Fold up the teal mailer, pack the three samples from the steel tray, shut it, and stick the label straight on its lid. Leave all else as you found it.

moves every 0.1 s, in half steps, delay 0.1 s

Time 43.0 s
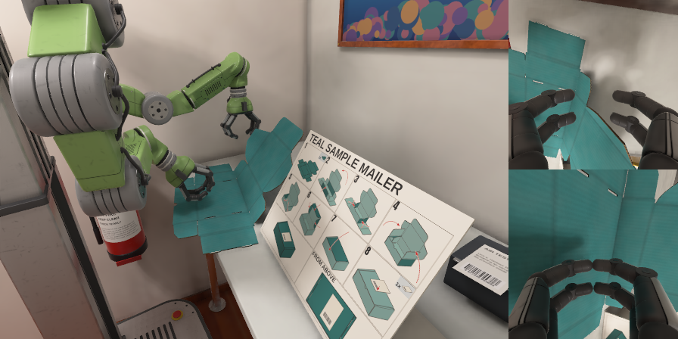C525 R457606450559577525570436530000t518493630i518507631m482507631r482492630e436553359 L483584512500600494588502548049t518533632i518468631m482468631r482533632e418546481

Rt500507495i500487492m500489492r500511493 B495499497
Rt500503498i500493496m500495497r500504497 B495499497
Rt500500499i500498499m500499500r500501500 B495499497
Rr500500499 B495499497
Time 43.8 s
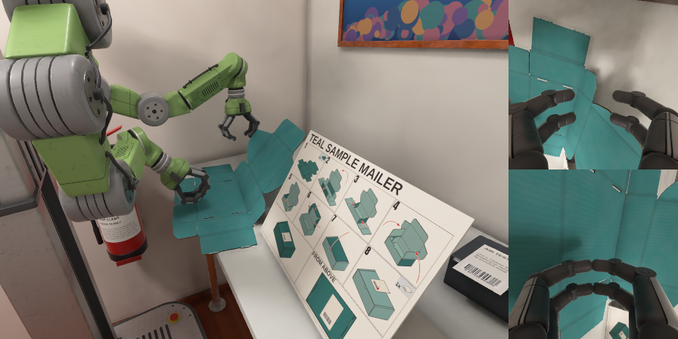C525 R454606446560577524571436529000t518492630i518505630m482506630r482492629e432553356 L482584507500600494589502546049t518533632i518468631m482468631r482533631e416546478

B495499497
B495499496
B495499496
B495499497
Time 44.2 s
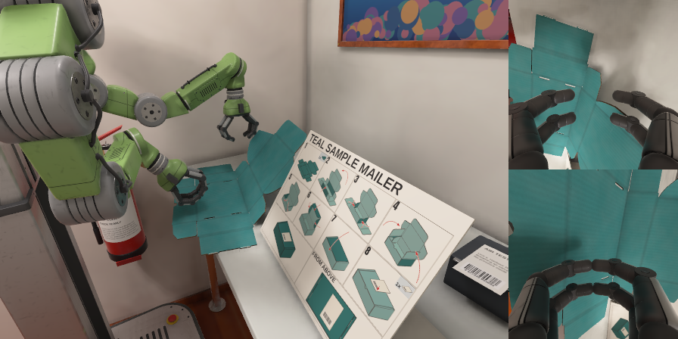C525 R453606444560577523571436528000t518492630i518505630m482506630r482492629e429553354 L481584505500600494589502545049t518533632i518468631m482468631r482533631e415546476

Rm500498499 B495499497
B495499497
Rr500502499 B495499497
B495499497
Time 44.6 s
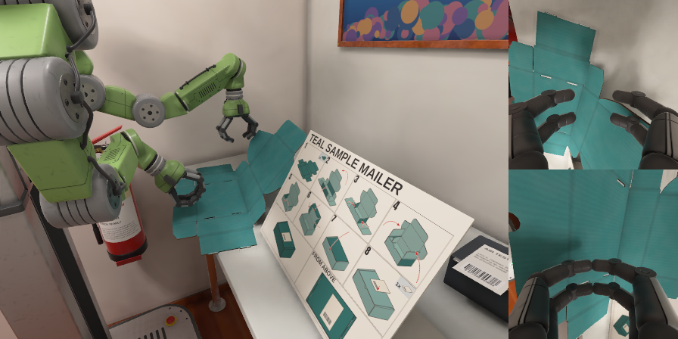C525 R452606442560577523571436528000t518492630i518505630m482506630r482492629e427553352 L480584502500600494590502544049t518533632i518468631m482468631r482533631e414546475

B495499497
Rr500502500 B495499497
B496499497
B497499497
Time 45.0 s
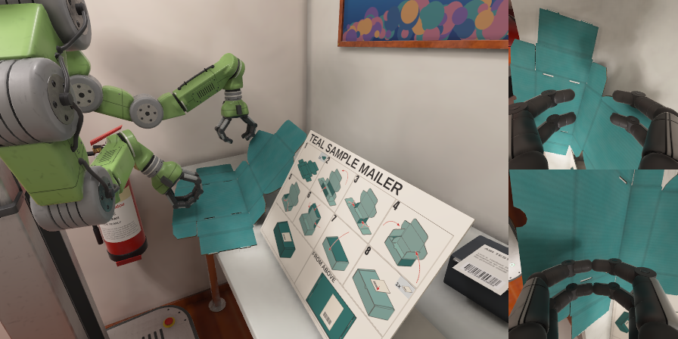C525 R450606440560577522572436527000t518492630i518505630m482506630r482493629e425553350 L479584500500600494590502544049t518533632i518468631m482468631r482533631e413546473

Rr500503499 B497499498
B496499498
B497499498
B497499498
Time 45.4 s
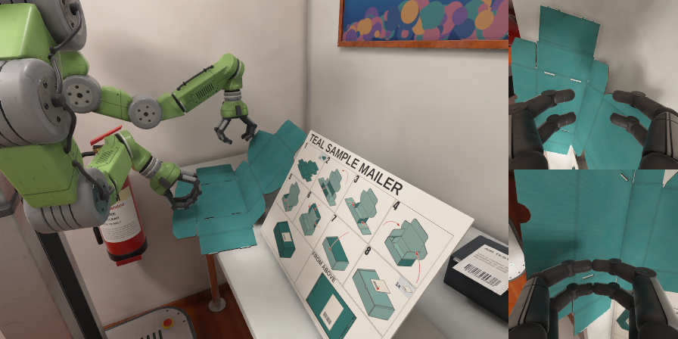C525 R449606438560577522572436527000t518492630i518505630m482506630r482493630e423553349 L479584498500600494590502543049t518533632i518468631m482468631r482533631e412546472

hold
B498500499
Rr500502499 B498500499
hold
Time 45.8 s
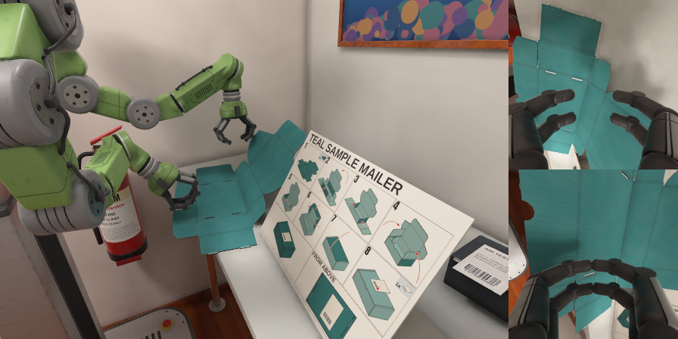C525 R449606437561577521572436526000t518492630i518505630m482506630r482493630e423553348 L479584497500600495590502543049t518533632i518468631m482468631r482533631e412546471

R498498499t500502499 B499500499
hold
B499500499
B492498495
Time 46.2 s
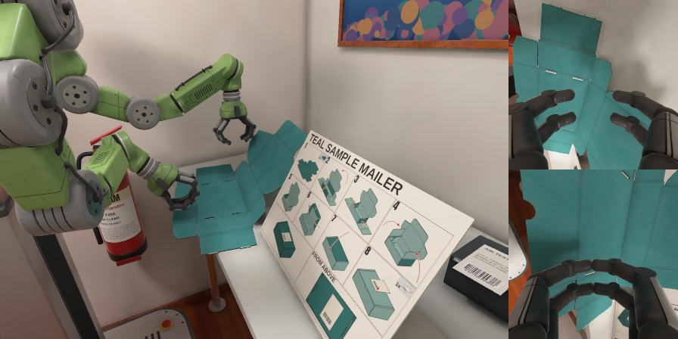C525 R448606437561577521572436526000t518492630i518505630m482506630r482493630e422552348 L478584497500600494591502542049t518533632i518468631m482468631r482533631e411546471

B477495485
B463493476
B455492471
B456491472
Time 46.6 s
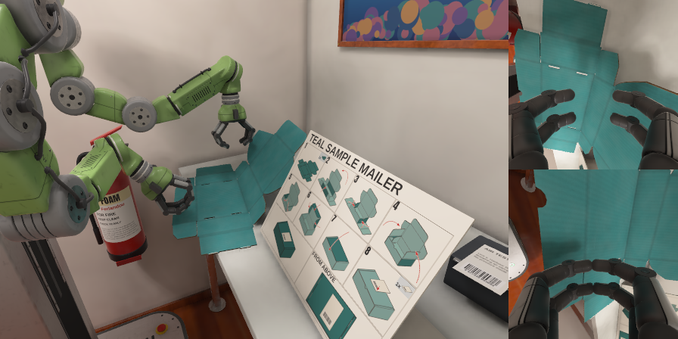C525 R444607430561577518573436523000t518492630i518505630m482506630r482493630e413552340 L476585488499600494592503539049t518533632i518468631m482468631r482533631e407546464

B465493478
B482496488
hold
hold
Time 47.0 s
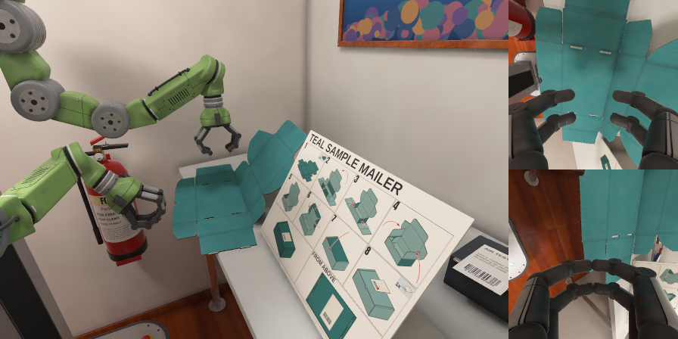C525 R430605414563576515574435518000t518492630i518505630m482506630r482493630e396552329 L466583470500600495595501533049t518533632i518468631m482468631r482533631e399546453

hold
hold
hold
hold
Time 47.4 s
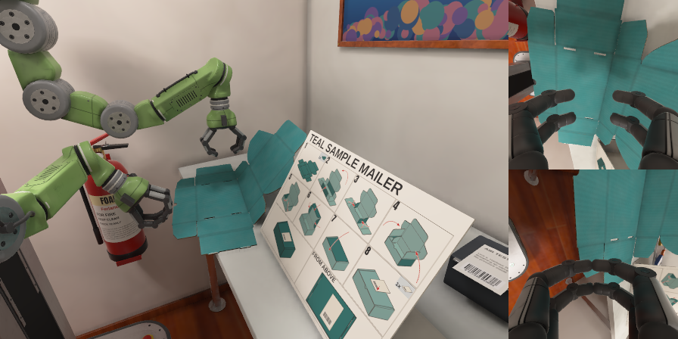C525 R434607417562577514575436518000t518492630i518505630m482506630r482493630e397553330 L470585473499600494594503533049t518533632i518468631m482468631r482533631e400546453

hold
hold
hold
R504500500497496501500 L497510501500502500500
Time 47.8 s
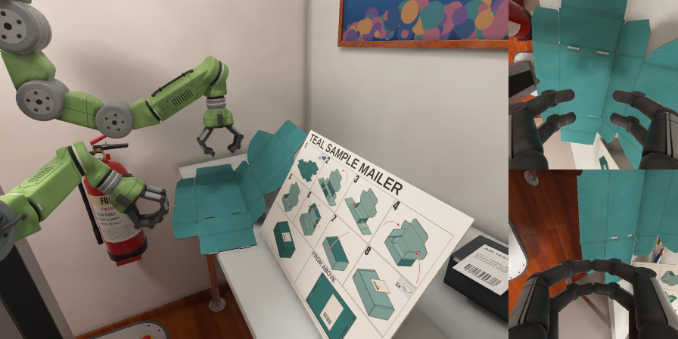C525 R432606415563577515574436518000t518492630i518505630m482506630r482493630e397552330 L468584472500600495595502533049t518533632i518468631m482468631r482533631e399546453

R507496494495492502500t500497500i500502499m500502500r500498500 L489520500503504499500
R512494488491484505500t500486502i500515502m500514502r500486502 L480538500503506499500e479522493
R520494484488478508500t500477503i500526502m500524502r500477502 L475556502504510500500
R527494483485474509500t500478502i500526502m500524502r500477502 L472574505507512499500
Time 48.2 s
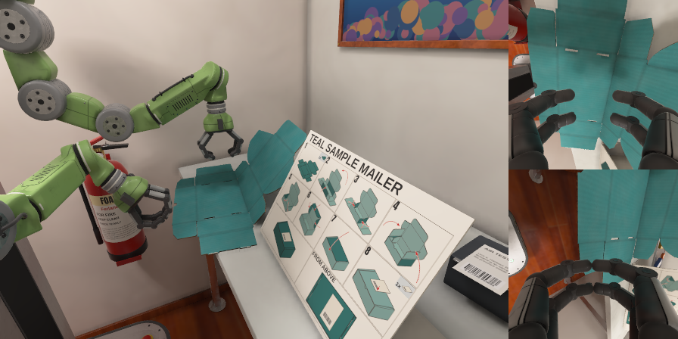C525 R434606415560579516574438526004t518488630i518508630m482509630r482490630e396552328 L467589472500600496595502530049t518533632i518468631m482468631r482533631e397548452

R531494483483472510500t500486500i500517500m500516500 L472582505507514499500
R533492484483470510500e471508496 L479580504e479522493
R531492483483470510500 L488570502503504499500
R529492484485468509500t500501500i500500499m500501500 L494550499
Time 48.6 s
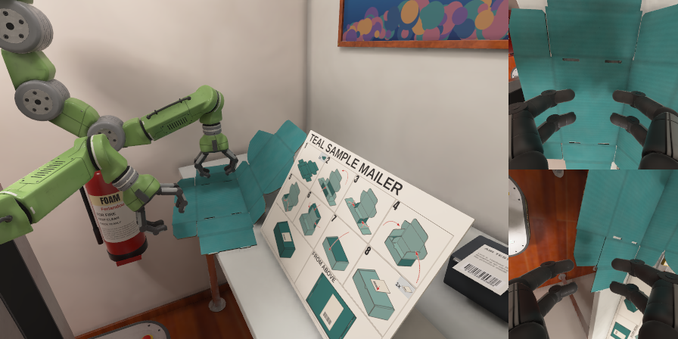C525 R441605411550585517571448548050t518467632i518533632m482532632r482468632e390551326 L462606474499600499598501522049t518533632i518468631m482468631r482533631e390556450

R527492483483468508500t500501500e485496504 L496528498501502498500e493520497
R529492482483470510500i500499500e486502527 L498512499e498512499
R531494483482470512500e495502522 Le498506499
R530492485483470510500e501500538
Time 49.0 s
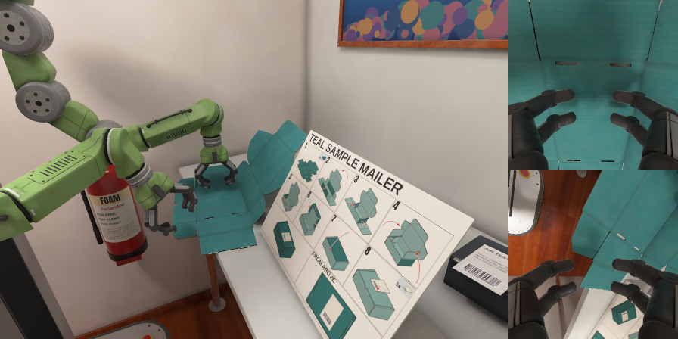C525 R447604407539590517561461569050t518467632i518533631m482533632r482468632e386552329 L461614474499600500598501520049t518533632i518468631m482468631r482533631e389559450

R530492485483470510500e508502538
R529494484483470510500e514502539
R530494485481470509500e520500539
R530494485481470509500e527500540
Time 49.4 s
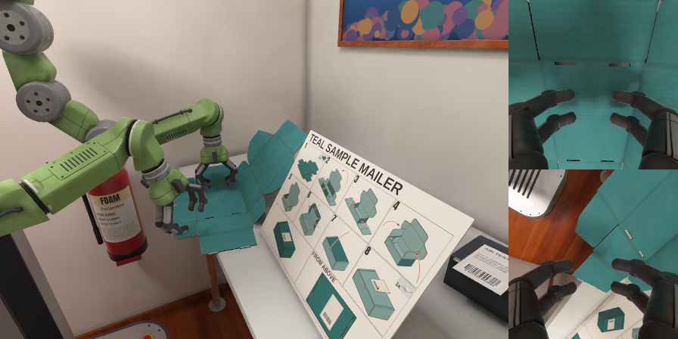C525 R454602404528595513546475585049t518467632i518532632m482533632r482468632e387552337 L461614474500600500598500520049t518533632i518468631m482468631r482533631e389559450

R531494483483470510500e529502539
R534498486486470512500
R535502489489468511500
R538508492492468509500
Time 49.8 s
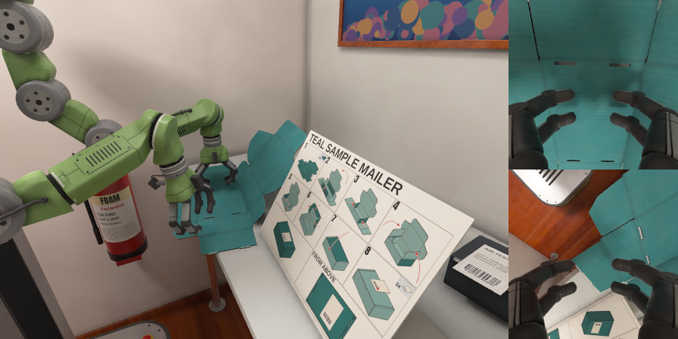C525 R461602401518598507526489596049t518467632i518532632m482533632r482468632e393552345 L461614474500600500598500520049t518533632i518468631m482468631r482533631e389559450

R541516496495468511500
R543520497497466512500
R542520498500466511500
R538520499500470511500
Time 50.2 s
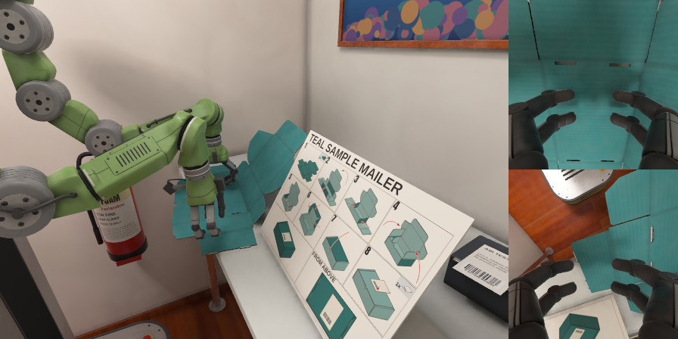C525 R469605400508600506501494600049t518467632i518532632m482533632r482468632e402553352 L461614474500600500598500520049t518533632i518468631m482468631r482533631e389559450

R535516500501472509500
R524512499499480506500
R513506499501488503500
R504502500
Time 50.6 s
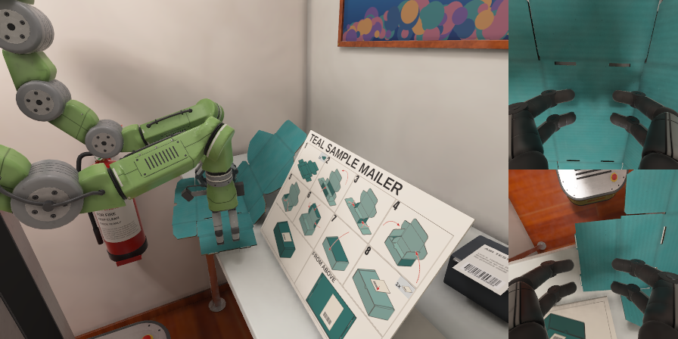C525 R477609400499600507482493598049t518467632i518532632m482533632r482468632e411553357 L461614474500600500598500520049t518533632i518468631m482468631r482533631e389559450

hold
hold
hold
hold
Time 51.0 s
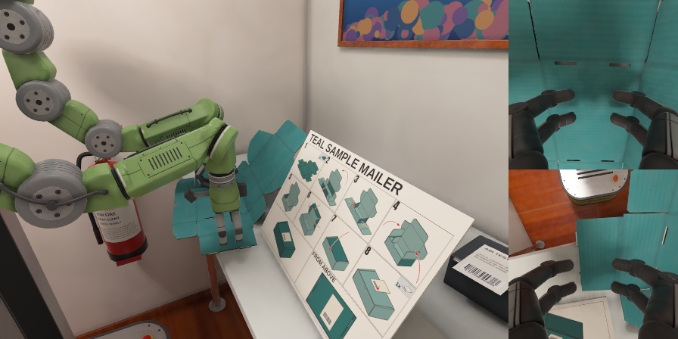C525 R478609400499600507480493598049t518467632i518532632m482533632r482468632e411553357 L461614474500600500598500520049t518533632i518468631m482468631r482533631e389559450

L499500497
hold
hold
hold
R495510496499498502500 L496508498
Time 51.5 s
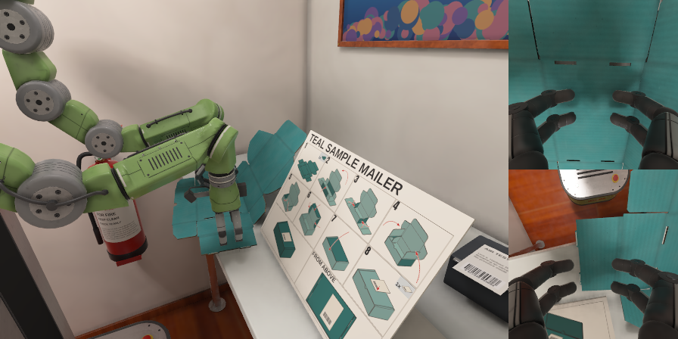C525 R478610400499600507480493598049t518467632i518532632m482533632r482468632e411553357 L461614473500600500598500520049t518533632i518468631m482468631r482533631e389559450

R493524495 L496518498
R495534496498500499500 L497526497
R497536497 L497530497
R498532499 L494530498
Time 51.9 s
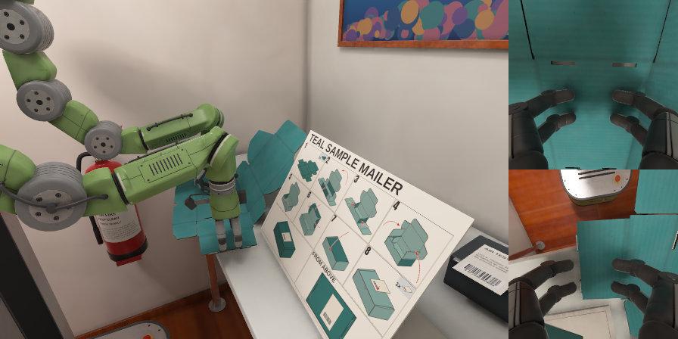C525 R477615399498600506479494598049t518467632i518532632m482533632r482468632e411554357 L461619473499600500598501520049t518533632i518468631m482468631r482533631e388559450

R498526499 L494524498
R498516499 L493526497
Li500500502m500500502r500501502
Lm500500503
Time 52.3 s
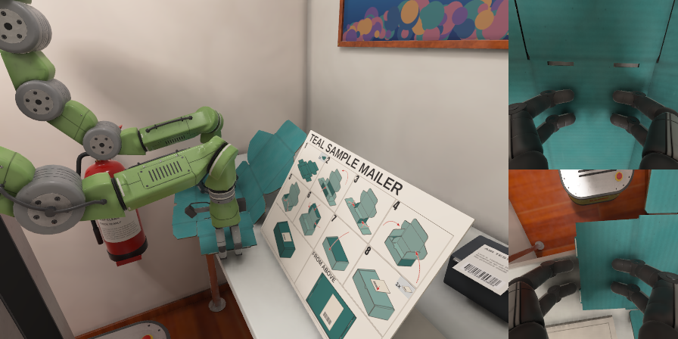C525 R476619399499600506479494598049t518467632i518532632m482533632r482468631e411555357 L461620473501600501598499520049t518532631i518468630m482468630r482532630e388560449

Lt500501502i500499503r500501503
Lm500499504
R499502506r500499500 Li500499504
R500502511502500501500i500501500 Lr500501503
R500502515r500499501 Lt500501502m500499504
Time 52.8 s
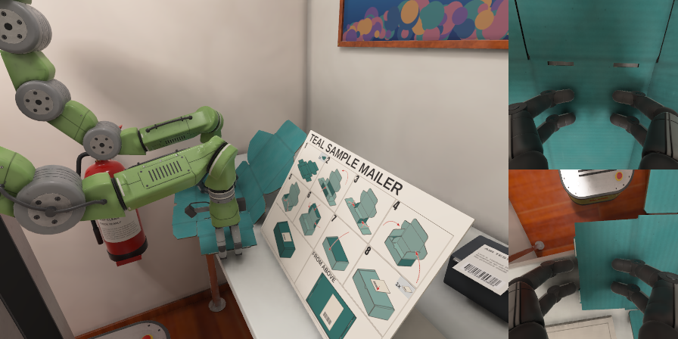C525 R476619399499600506479494598049t518467632i518532632m482533632r482467631e411555357 L461619473501600500598499520049t518532631i518468630m482468630r482532631e388560450

R499502517504500502500
R499502517 Li500499504r500502503
R500502515
R499500513506500502500
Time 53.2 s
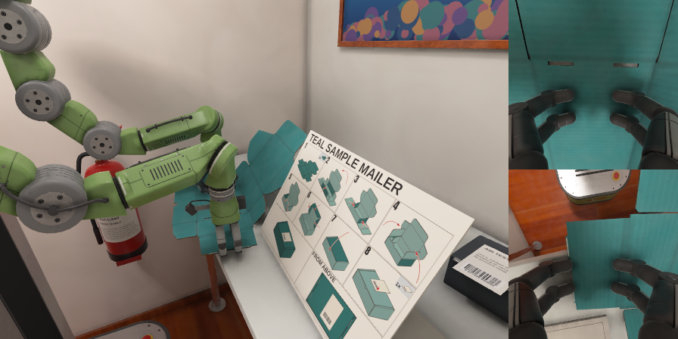C525 R476619402499600507479493598053t518465632i518533632m482533632r482465632e412555358 L461619473501600500598499520049t518532632i518468631m482468631r482532631e388560450

R500498511507500503500t500504500r500503500 L494528498i500498503
R501492509509500504500t500505500r500504500 Lm500498503
R501486509510500502500t500506499r500505500
R501482509508500501500t500507498r500506499 Li500498503r500503502
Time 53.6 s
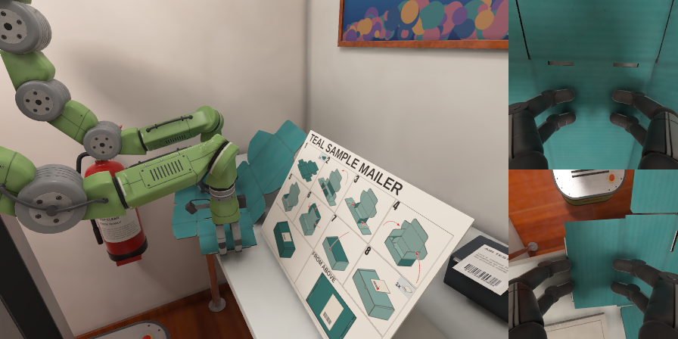C525 R476618402497599512479488597054t518463633i518533632m482533632r482464633e412555357 L461619473500600500598500520049t518532632i518468631m482468631r482532632e388560450

R500476511506500501500t500508498 Li500498503m500498503
R499474517502500501500t500509497r500507498 Lt500502500
R497474523494500499500r500507498
R496474529480500496500t500509497r500508498
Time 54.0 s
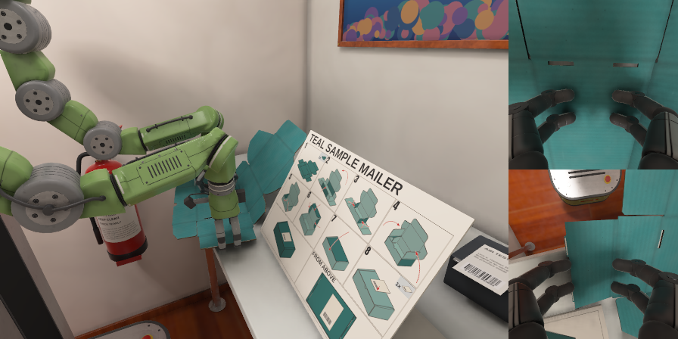C525 R476613403497599513479486597053t518464633i518533632m482533632r482464633e411554357 L461619473500600500598500520049t518532632i518468631m482468631r482532632e388560450

R495480533470500494500t500510496 Li500497503r500504502
R495484537466500494500t500510496r500509498
R494490539466500494500t500511496 Lm500497503
R493492541470500494500t500511497r500509498
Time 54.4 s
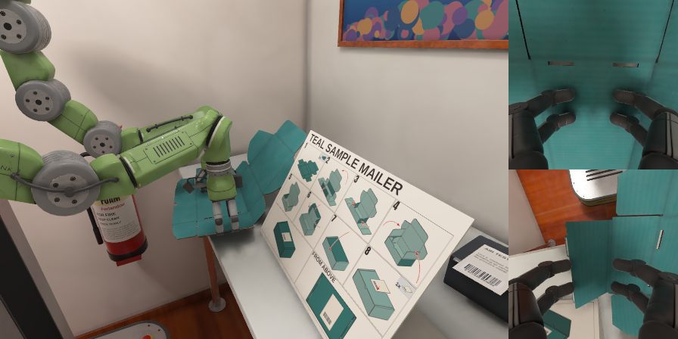C525 R475608406502599490479510597053t518465632i518533632m482533632r482465631e415551363 L461619473500600500598500520050t518533632i518468631m482468631r482532631e389560450

R493494541474500495500r500509499 Lt501501501m500497504
R493490536480500496500r500509499
R496484531489500500500t500510499 Lt500500501i500496503m500496504
R498476514506500502500t500507500r500505500 L494528498500498500500r500504502
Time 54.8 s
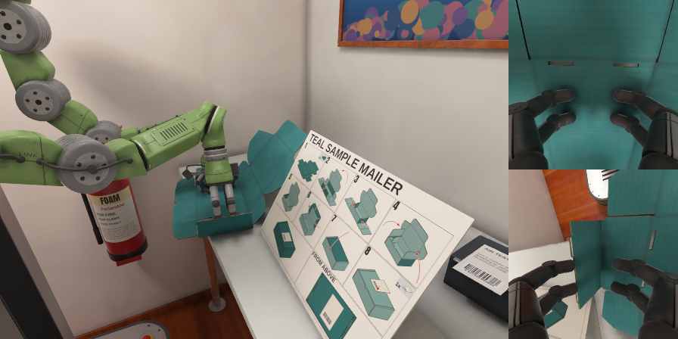C525 R474604412506596472480529594046t518471630i518533632m482533632r482471630e419546373 L461619473500600500598500520050t519533632i518468631m482468631r482532631e389560450

R503466499520500504500t500499501r500499501
R503466493528500506500t500493502r500494502 L492528499500500500500
R503474493534500508500t500492501 Lt500501500r500505502
R502478494533500510500r500495501
